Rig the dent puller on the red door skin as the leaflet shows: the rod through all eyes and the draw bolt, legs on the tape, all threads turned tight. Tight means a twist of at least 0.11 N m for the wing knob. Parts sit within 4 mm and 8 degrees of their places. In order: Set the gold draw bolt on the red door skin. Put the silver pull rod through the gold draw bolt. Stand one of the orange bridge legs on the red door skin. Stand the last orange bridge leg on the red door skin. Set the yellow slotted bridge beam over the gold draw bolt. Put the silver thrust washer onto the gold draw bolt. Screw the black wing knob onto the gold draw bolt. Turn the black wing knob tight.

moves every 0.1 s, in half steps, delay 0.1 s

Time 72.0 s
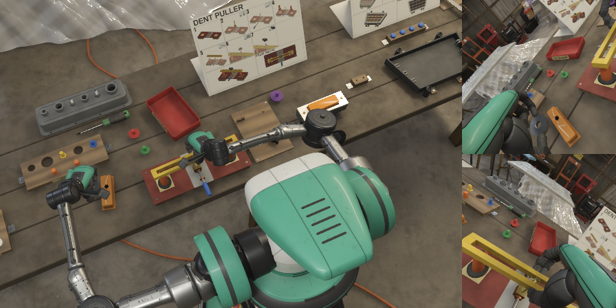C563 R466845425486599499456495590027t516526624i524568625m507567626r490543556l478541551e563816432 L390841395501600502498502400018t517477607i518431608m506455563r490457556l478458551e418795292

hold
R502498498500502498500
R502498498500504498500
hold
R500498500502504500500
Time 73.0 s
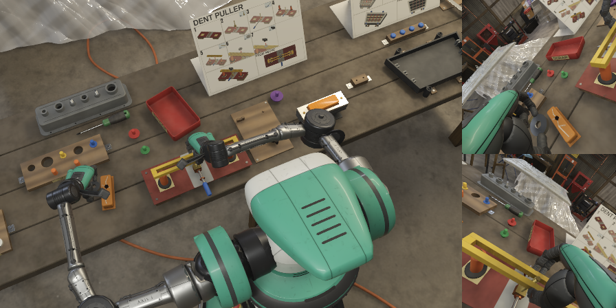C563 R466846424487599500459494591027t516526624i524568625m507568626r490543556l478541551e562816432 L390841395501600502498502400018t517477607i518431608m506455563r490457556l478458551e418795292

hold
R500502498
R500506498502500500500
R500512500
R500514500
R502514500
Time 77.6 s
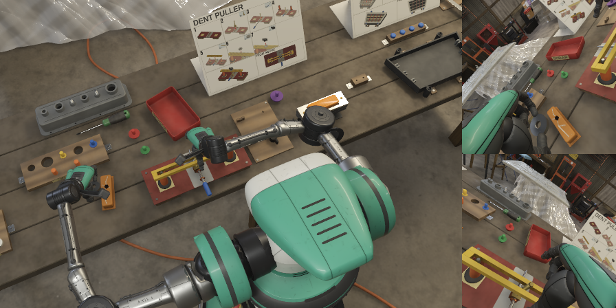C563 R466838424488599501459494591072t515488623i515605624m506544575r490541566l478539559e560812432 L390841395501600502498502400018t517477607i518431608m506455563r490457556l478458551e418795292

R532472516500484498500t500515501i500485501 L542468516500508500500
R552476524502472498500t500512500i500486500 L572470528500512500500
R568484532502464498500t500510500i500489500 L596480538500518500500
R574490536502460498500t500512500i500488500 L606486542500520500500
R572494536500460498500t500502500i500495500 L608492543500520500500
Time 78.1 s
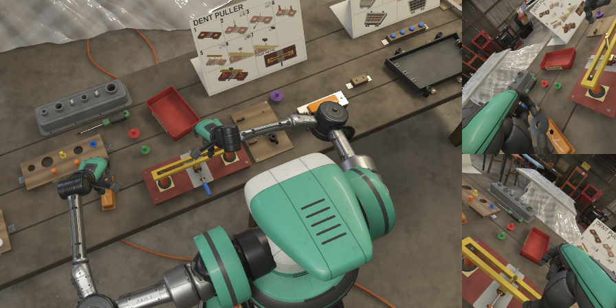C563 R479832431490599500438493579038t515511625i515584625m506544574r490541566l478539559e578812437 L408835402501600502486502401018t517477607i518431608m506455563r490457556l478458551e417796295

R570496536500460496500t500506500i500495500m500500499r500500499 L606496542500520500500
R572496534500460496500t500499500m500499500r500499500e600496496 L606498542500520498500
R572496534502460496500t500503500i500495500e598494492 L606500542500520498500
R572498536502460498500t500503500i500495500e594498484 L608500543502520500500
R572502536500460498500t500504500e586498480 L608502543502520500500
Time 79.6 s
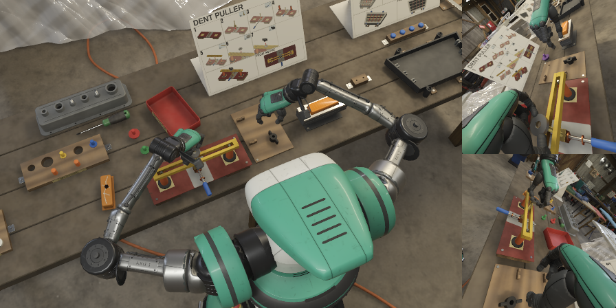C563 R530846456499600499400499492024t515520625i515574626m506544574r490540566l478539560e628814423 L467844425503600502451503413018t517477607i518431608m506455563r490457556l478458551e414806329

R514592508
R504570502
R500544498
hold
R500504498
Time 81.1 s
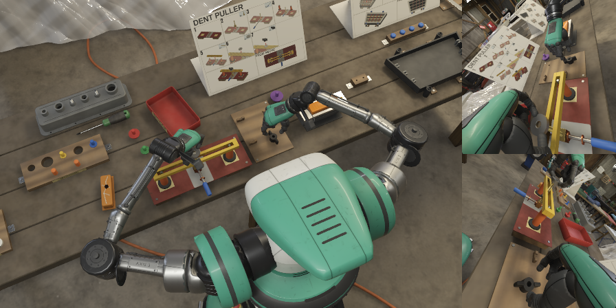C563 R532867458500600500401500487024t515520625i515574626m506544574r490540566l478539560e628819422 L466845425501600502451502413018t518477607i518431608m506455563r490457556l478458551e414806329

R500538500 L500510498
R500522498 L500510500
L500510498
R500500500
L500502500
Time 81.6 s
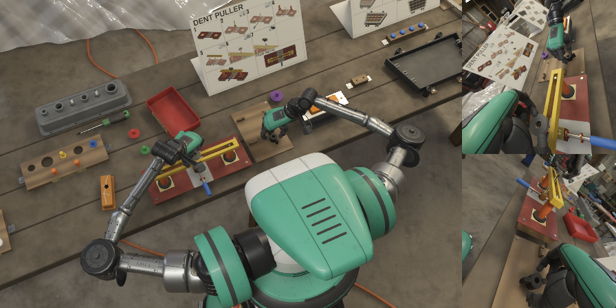C563 R532873458500600500401500488024t515520625i515574626m506544574r490540566l478539560e628820421 L467847425500600503451502413018t518477607i518431608m506455563r490457556l478458551e414806329

hold
hold
hold
L502508500502500500500
L502518500504500502500
L502524498
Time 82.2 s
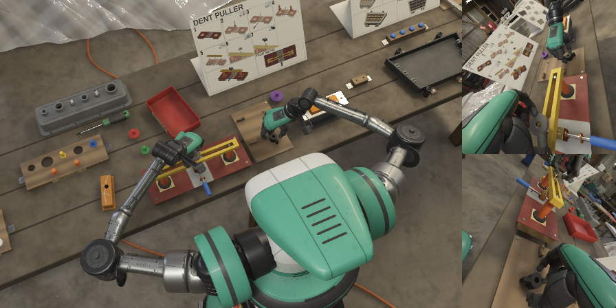C563 R532873458500600500401500488024t515520625i515574626m506544574r490540566l478539560e628820421 L467849425500600504451503413018t518477607i518431608m506455563r490457556l478458551e414807329

L500520498
L500512500
hold
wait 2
Rt500506500i500495500 Lt500495498i501506498
Lt501500500i500501500
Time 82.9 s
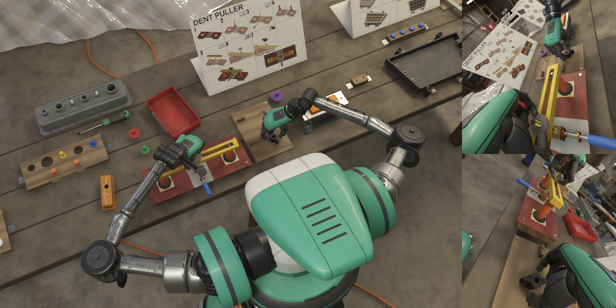C563 R532873458500600500401500488024t515520625i515574626m506544574r490540566l478539560e628820421 L467852425499600504451503413018t518477607i518431608m506455563r490457556l478458551e414808328

Ri500494500 Lt500501500i500499500
Rt500505500i500494500 Lt500502500i500498500
Rt500504500i500494500 Lt499503500i500498500
Rt500505500i500494500 Lt499503500i500498500
Rt500501500i500498500 Lt498507501i499493499m500501504r500500503l500502503
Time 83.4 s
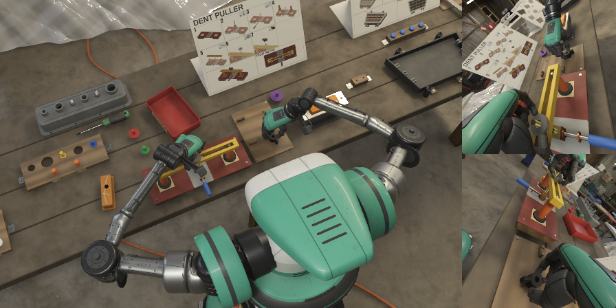C563 R532873458500600500401500488012t515528625i515566626m506543574r490540566l478539560e628820421 L467852425499600504451503413022t518479607i517429609m506455563r490457556l478458551e414808328

Rt501507498i501492498m500500499r500500499l501500499 Lt499505500m500501506r500501504l500501503
Rt501513496i502486495m500500497r500500497l501500497 Lt497503500i499495499r500503505l501502506
Rt502518494i503482493 Lt498501500m500500506r500502505l501501503
R500492500i502483494m500500497r500500497 L500490498t499501500m500500506r500500504
R500478500t501519494m500500497r500500497l501500498 L500470498r500499503l500500502
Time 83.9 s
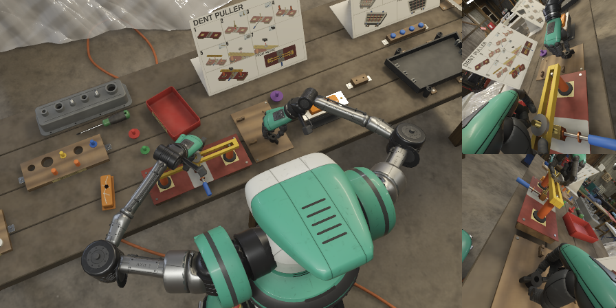C563 R533873458500600500401500488010t515529624i516563625m506544572r491540563l479539557e628820421 L467852425499600504451503413030t515484607i516422608m506456570r490460562l478460556e414808328

R500454500i502483495m500500497l501500498 L488448492502498500500t501500500r500500502
R500430500m500500497r500500497l500500498 L468434478506494500500m500500501r500500502
R500410498t502518495m500500497r500500497l500500498 L444436462508488502500l500500502
R498394498 L426450448510484502500r500500501
R490390494500502500500m500500497r499501497l500501498 L416466442512482504500l501500501
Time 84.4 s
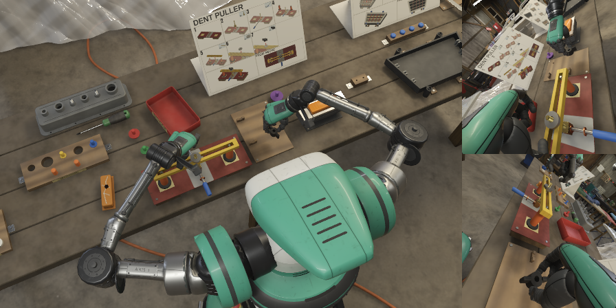C563 R532858458500600501401500488009t514530624i515564625m506544567r491540559l479540554e629816423 L459839420498600508456507411030t516484607i516422608m506456574r490459565l478460559e413802316

R472392488500508500500t503520494i504480493m500500497l500501498 L412478438512480504500l501501501
R450406476500514500500e468476528 L412486438512480504500
R428428466500520500500i503480493m500501498r500501499l500501498e452480534 L410492438514480502500
R410450458500524500500 L408498438514480502500
R402466452500528500500 L408500438514480504500e550472404
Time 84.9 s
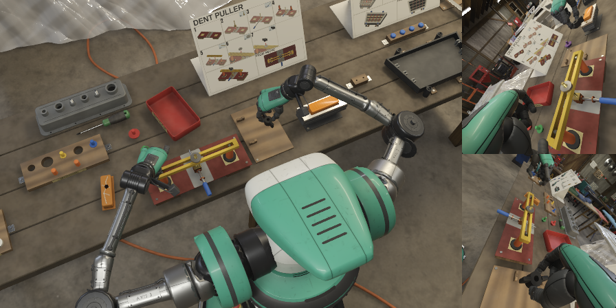C563 R521835453500600501400500499009t515530624i516564626m506544564r490541557l478541552e619811430 L437834405493598519471517406030t516484607i516422608m506456574r490459566l479461560e420793288

R398478450500530500500r500502499 L410502438512480504500e552478414
R398488450500530500500 L410502440512480504500e550486428
R396492450502530500500 L410504440514478504500
R396498450502530500500 L410506438514478504500
R396504450502530502500 L412512438512480504500
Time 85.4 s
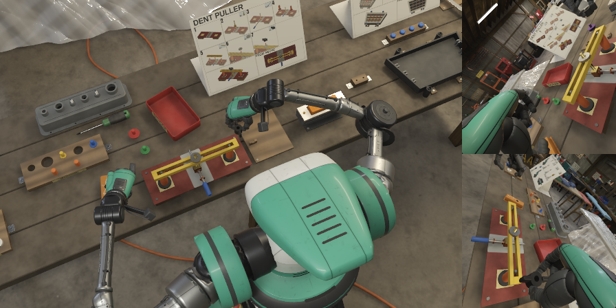C563 R496831440501600500403501524009t515530624i515564625m506545563r490543556l478541551e597810437 L414835390485594529488527405030t516484607i516422608m506456574r490459566l479461560e433789269

R396506450500530502500 L416516444512482502500
R398508452500530502500 L434524456510486502500
R402512454500528500500 L458530472506490502500
R420520462502524500500 L480524486
R448528474502516500500e446500490 L494514494
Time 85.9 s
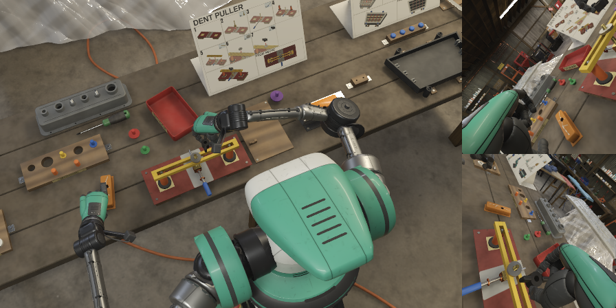C563 R471833428501600500411501547009t515530624i515564625m506545563r490543556l478541551e570809436 L398840379479592534499535406030t516484607i516422608m506456574r490459566l479461560e439791264

R476526488
R494514498500502502500
hold
hold
hold
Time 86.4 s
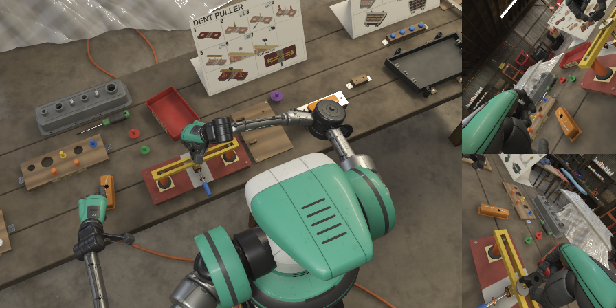C563 R466837425500600500414500551009t515530624i515564625m506545563r490543556l478541551e568809435 L398841379479592534499535406030t516484607i516422608m506456574r490459566l479461560e439791264

R502502498498500504500
R504506498498500506500
R506510500498500506500
R506512500498500504500
R504514500
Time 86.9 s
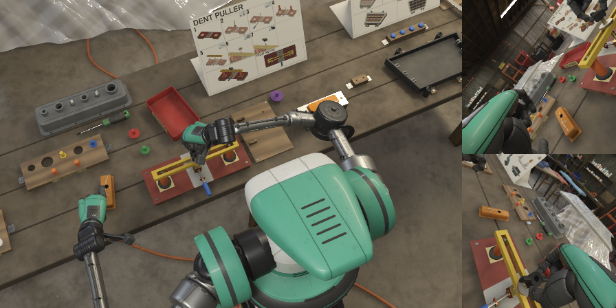C563 R466838425497600499414498551009t515530624i515564625m506545563r490543556l478541551e570811435 L397841379479592534499535406030t516484607i516422608m506456574r490459566l479461560e439791264

R500514498
hold
hold
hold
R502504502498500500500
R502510502496504502500
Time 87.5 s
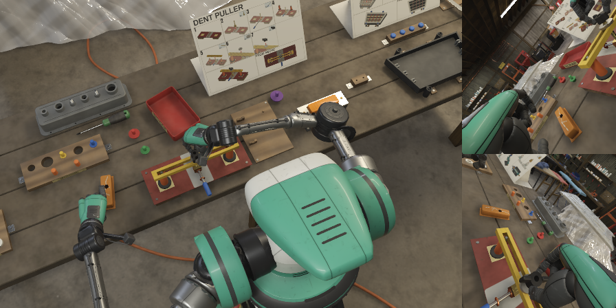C563 R467840425496600499414497551009t515530624i515564625m506545563r490543556l478541551e571813435 L397841379479592534499535406030t516484607i516422608m506456574r490459566l479461560e439791264

R502510502496522502500
R502504500498542500500
R500500498500552498500
R500500498502552498500
R500500498502552500500
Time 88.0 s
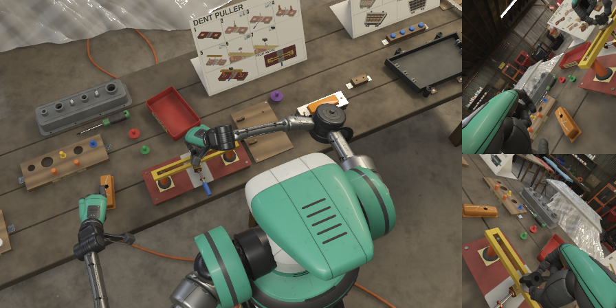C563 R467842425495600498431498573009t515530624i515564625m506545563r490543556l478541551e566813434 L398841379479592534499535406030t516484607i516422608m506456574r490459566l479461560e439791264

R500500498502552500500e458492488
R500502498500552500500
R500500498500552498500e456480486
R498500498500552498500e456464486
R498500498502552498500e458450488
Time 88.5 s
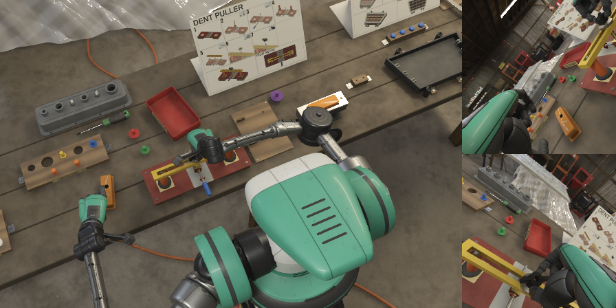C563 R467842425494600500469498595009t514530624i515564625m506545563r490543556l478541551e556809431 L398841379479592534499535406030t516484607i516422608m506456574r490459566l479461560e439791264

R498500498502552498500e456450484
R500500498500552498500e454454480
R498500498500552500500e458454478
R498500500500550500500t502514496i502485495e460458476
R498500500498534498500t501505499i501495499e468468480
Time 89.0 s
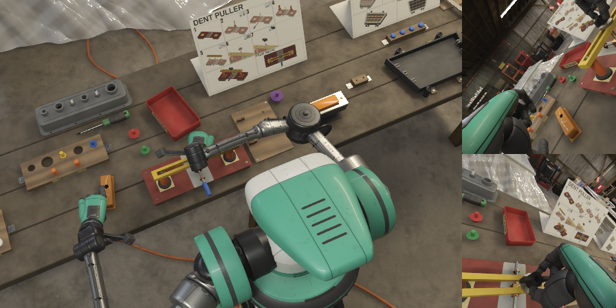C563 R467842424495600503514498599009t514530624i515564625m506545563r490543556l478541551e545798426 L397841379479592534499535406030t516484607i516422608m506456574r490459566l479461560e439791264

R498498502496518494500t500499500i500501500
R500498502494508494500t500499500i500501500e490484492
R500498502494504494500t501499500i500502500
Rt501498500i500502500
Rt501495500i500505500m500500502r500499501l500499501
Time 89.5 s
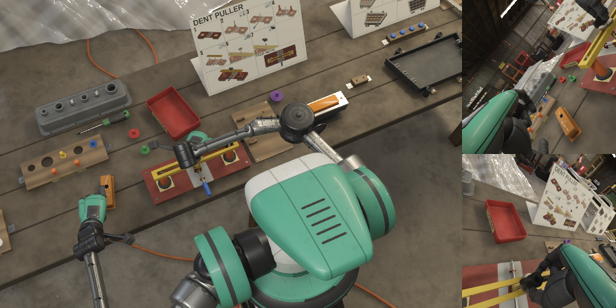C563 R467842425500600500527501596013t514527624i515566626m506545563r490543556l478541551e542794424 L397841379479592534499535406030t516484607i516422608m506456574r490459566l479461560e439791264

Rm500501504r500499502l501497503
Rt501497500m500500506r500498506l500498505
Rm500500506r500499504
R508498498500492500500l500500503e514480508
R524496492500476500500i500499500r500498503l500501503e538460522
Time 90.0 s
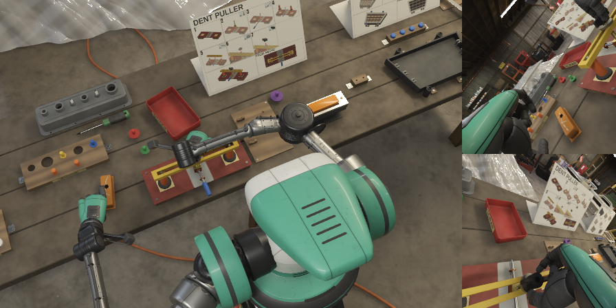C563 R467842425500600499527501596020t515523624i515571626m506545570r490541561l478539555e543793424 L397841379479592534499535406030t516484607i516422608m506456574r490459566l479461560e439791264

R534494484500462500500m500500502r500498503e554444528
R534496474500458500500r500499503l501500502e550456524
R524498466500456500500m500500502r500500502e540472518
R510500464498456500500l501500501
R502492472498440500500i500499499r500501501l500500501
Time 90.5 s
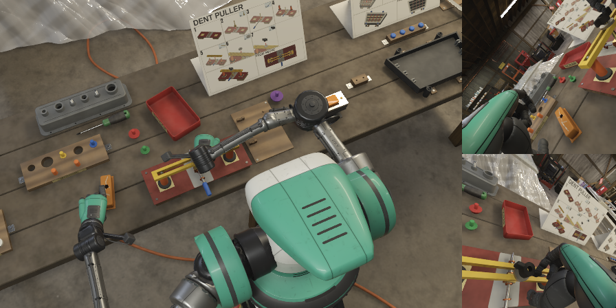C563 R473841419499600500494500600020t515523624i515572626m506545572r490539565l479539558e553784429 L398841379479592534499535406030t516484607i516422608m506456574r490459566l479461560e439791264

R498478484498408500500i500498499m500499501r500501501 L500498500
R492472504498384502500
R482476526498376502500m500499501
R472486540498382502500i500498500
R470498540500390502500
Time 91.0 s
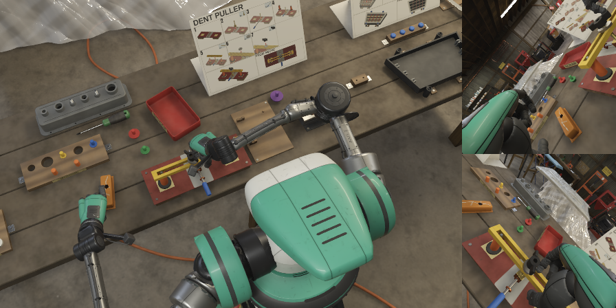C563 R471836419501600500421501561019t515523624i515570625m506544574r490540566l479539559e571787436 L398841379479592534499535406030t516484607i516422608m506456574r490459566l479461560e439791264

R472506536498400504500e524532508
R482518524498432504500i500501500e512522504
R492528514e504516502
R500528502498524500500
R502514502500568500500
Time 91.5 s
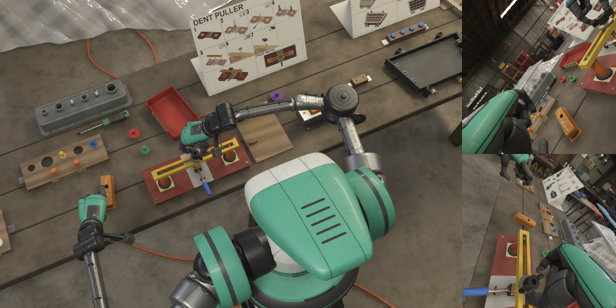C563 R466840425500600500400500508019t515523624i515571625m506543574r490540566l479539559e574792437 L397841379479592534499535406030t516484607i516422608m506456574r490459566l479461560e439791264

R500500500502596500500
R500500500502614500500i500499500
R500500500500624498500t500501500e420472474
R500498500502630498500
R500498500502632498500i499499500
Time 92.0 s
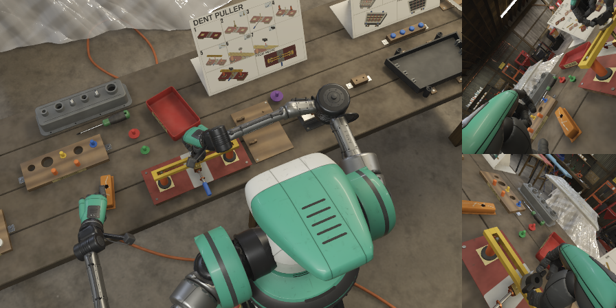C563 R466841425499600498443501582019t515523624i515571625m506543574r490540566l479539559e560786433 L398841379479592534499535406030t516484607i516422608m506456574r490459566l479461560e439791264

R500498498502632498500e390506443
R508500496502612496500
R522498490502552496500t501501500
R534500484500494498500
R536498476500462500500i500499500
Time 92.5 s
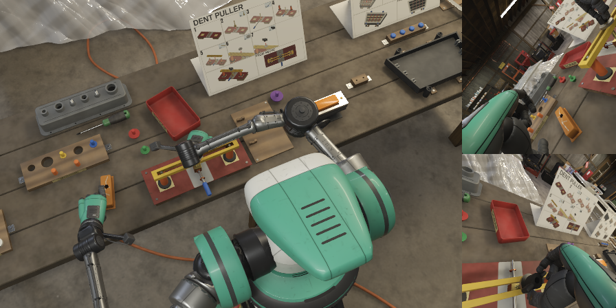C563 R468841424499600500519500598019t515523624i515571625m506543574r490540566l479539559e547787426 L397841379479592534499535406030t516484607i516422608m506456574r490459566l479461560e439791264

R528498468500456500500
R514498462500456500500e530486514
R502496466500446500500i500498500
R498484478498418500500
R496474498498390500500
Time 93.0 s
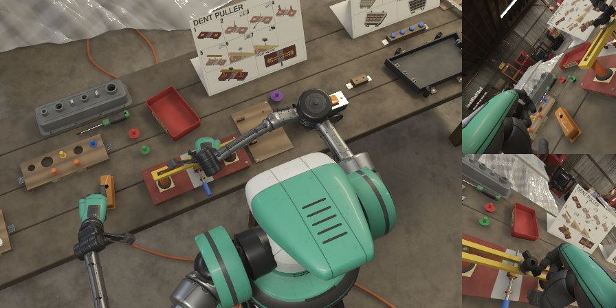C563 R473841417499600500477500597019t515524624i515572626m506543574r490540566l479539559e558785432 L397841379479592534499535406030t516484607i516422608m506456574r490459566l479461560e439791264

R486474522498378500500i501496499
R476484538498378502500
R470494542498386504500i500498499
R470500538498396504500
R478512528498422504500i500501500e512522504
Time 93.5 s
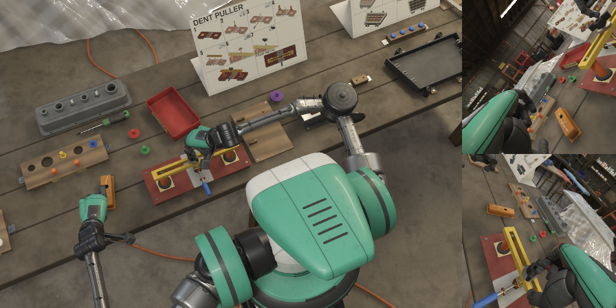C563 R468837422501600500406501533017t515524624i515568625m506543574r490540566l479539559e574792437 L398841379479592534499535406030t516484607i516422608m506456574r490459566l479461560e439791264

R488526514498458504500i500502501
R498528506500508502500
R502518502500558500500
R502504500500592498500
R500500500500614498500
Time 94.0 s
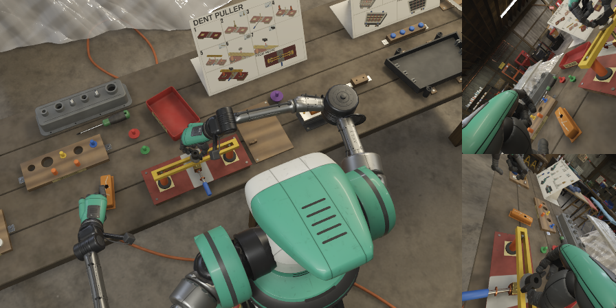C563 R466841425500600499405500531018t515524624i515570626m506543574r490540566l479539559e572791437 L398841379479592534499535406030t516484607i516422608m506456574r490459566l479461560e439791264

R500500500502624498500e422472476
R500500500504630498500
R500500500504632498500e392488453
R500498498502632498500i499500499
R502498498502622498500e402510444
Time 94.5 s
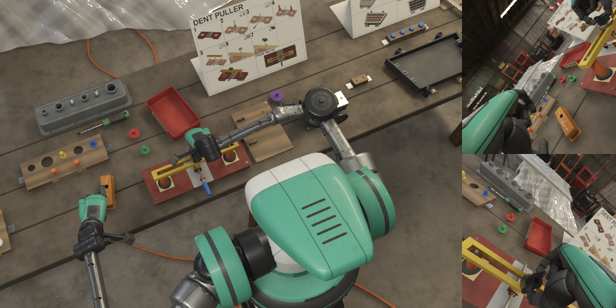C563 R466841425499600499481501598019t515523624i515570626m506543574r490540566l479539559e550787428 L398841379479592534499535406030t516484607i516422608m506456574r490459566l479461560e439791264

R502500498500580496500
R502500498500534496500
R502498500500508498500
hold
hold
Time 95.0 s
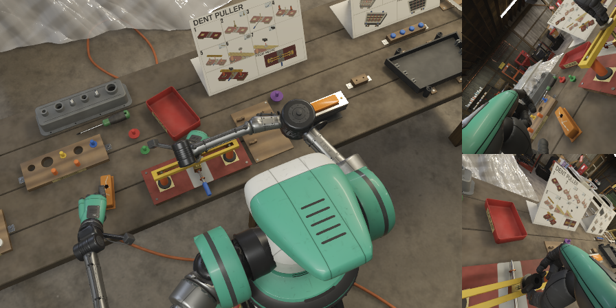C563 R467841425499600499527501596019t515523624i515570625m506543574r490540566l479539559e542789423 L398841379479592534499535406030t516484607i516422608m506456574r490459566l479461560e439791264

hold
R516500492500482500500
R532500484500466500500i500499501
R538498476500458500500
R530498470500458500500
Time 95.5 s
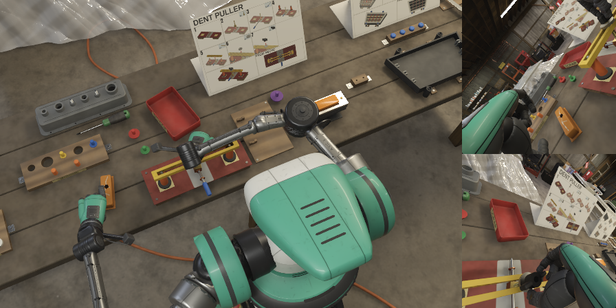C563 R470842423500600500513500599019t515524624i515571626m506543574r490540566l479539559e549788427 L397841379479592534499535406030t516484607i516422608m506456574r490459566l479461560e439791264

R516500464500456500500e536488518
R504498464498450500500e532484514
R500486476498424500500
R498472494498396500500i501497499
R488472518498380502500e598504534
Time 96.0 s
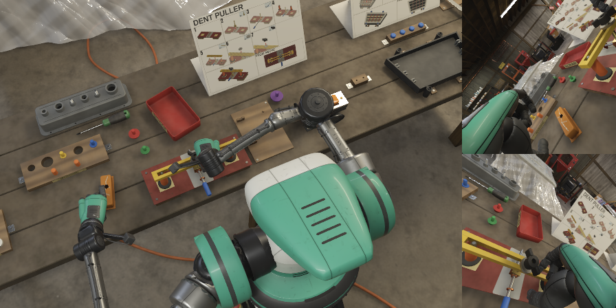C563 R473840416500600500462500593019t515524624i515572626m506543574r490540566l479539559e562785433 L397841379479592534499535406030t516484607i516422608m506456574r490459566l479461560e439791264

R476482536498378502500e586514526
R470492542498386504500e562514516
R470500538498396504500
R476508530498414504500i500501500
R486522518498448504500i499501500
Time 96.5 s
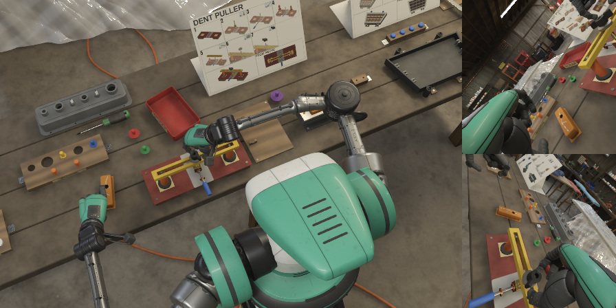C563 R467837423500600500402500521018t515524624i516569625m506543574r490540566l479539559e574790437 L398841379479592534499535406030t516484607i516422608m506456574r490459566l479461560e439791264

R496530508500492502500i499501500e498528502
R502524502500546500500e492518500
R502508500500588500500
R500500500500612500500
R500500500502624498500
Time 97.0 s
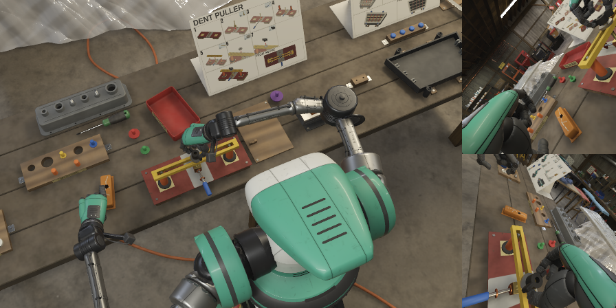C563 R467842425500600499415500553018t515524624i515570625m506543574r490540566l479539559e570792437 L398841379479592534499535406030t516484607i516422608m506456574r490459566l479461560e439791264

R500498500502630498500e404480468
R500498500502632498500
R500498500502632498500e392496447
R502500496502626496500
R516498492502578496500
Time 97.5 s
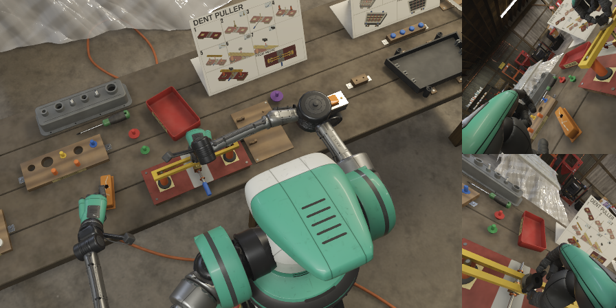C563 R466842425498600499498501600018t515523624i515570625m506543574r490540566l479539559e547791427 L397841379479592534499535406030t516484607i516422608m506456574r490459566l479461560e439791264

R530498486502514498500e504490502
R536498480502470500500e542462522
R534498470500458500500e544454520
R520498464500458500500e534470514
R508498464500454498500e528486512
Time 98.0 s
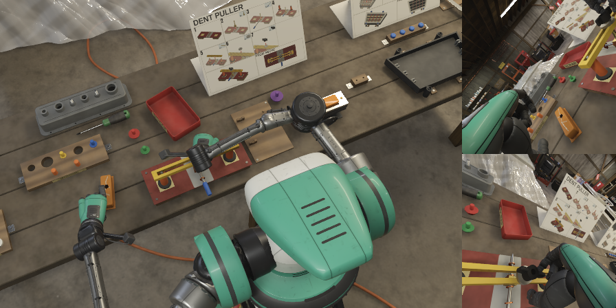C563 R473842420499600500499500600019t515524624i515571625m506543574r490540566l479539559e552785429 L398841379479592534499535406030t516484607i516422608m506456574r490459566l479461560e439791264

R498488474498430500500i500499500
R498476490498400500500
R490472514498380502500
R478478534498376502500i501498500
R470490542498384502500
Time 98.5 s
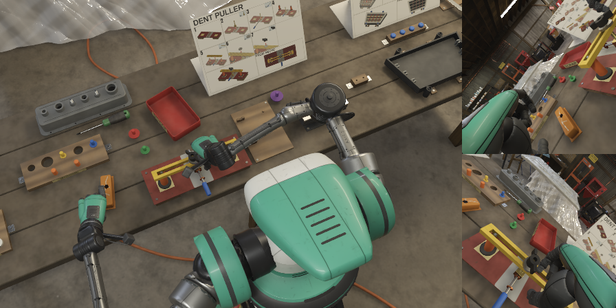C563 R472838418500600500431501572019t515524624i515571625m506543574r490540566l479539559e570786436 L398841379479592534499535406030t516484607i516422608m506456574r490459566l479461560e439791264

R470498540498392504500i500499500
R474508532498406504500e518526506
R484520520500442504500i499500500
R494528510500486502500
R500524502498540500500
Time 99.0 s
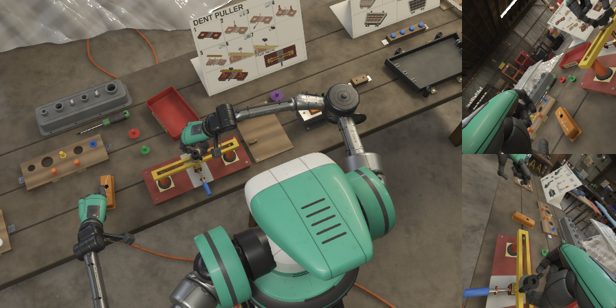C563 R466840425500600500400500508018t515524624i515570625m506543574r490540566l479539559e574792437 L397841379479592534499535406030t516484607i516422608m506456574r490459566l479461560e439791264

R500510500500578500500
R500500498502602500500
R500500500502616500500e434468480
R500500500502628498500
R500498500502632498500
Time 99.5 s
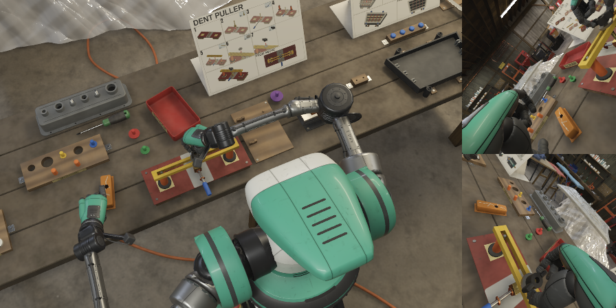C563 R466842425499600499431500573018t515524624i515570626m506543574r490540566l479539559e563787434 L398841379479592534499535406030t516484607i516422608m506456574r490459566l479461560e439791264

R502498498502632498500t500499500e392494449
R502498498502630498500
R502498498502604496500
R502500498500556496500
R502500498500518498500t500501500
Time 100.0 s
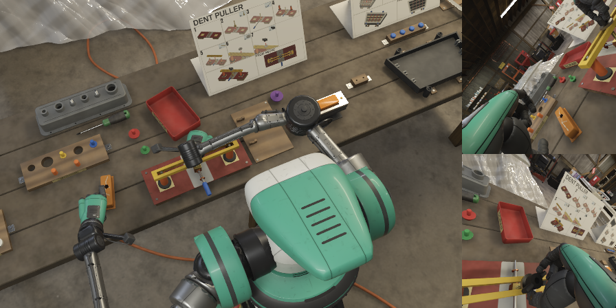C563 R466842425499600500525501597019t515523624i515570626m506543574r490540566l479539559e543788423 L397841379479592534499535406030t516484607i516422608m506456574r490459566l479461560e439791264

hold
Ri500500499
hold
R500498500
R504498500500496500500
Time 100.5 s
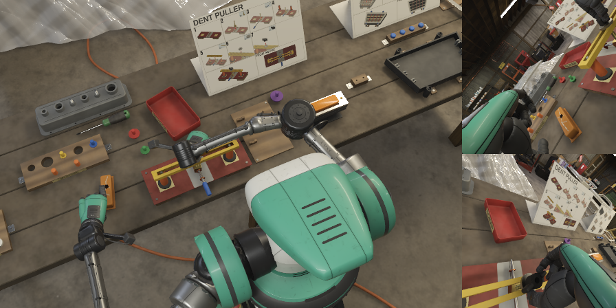C563 R467842425499600500527501596019t515523624i515570625m506543574r490540566l479539559e542788423 L398841379479592534499535406030t516484607i516422608m506456574r490459566l479461560e439791264

R518498494500484500500t500502500
R532498488500468500500t501506499i501497500m500500499r500500499l500500499
R534498478500458500500t501508498i501494499m500500497r500500497l501500497
R528498470500456500500t500498500i500500501m500500501r500500501l500500501e546484524
R516498464500456500500l500500501
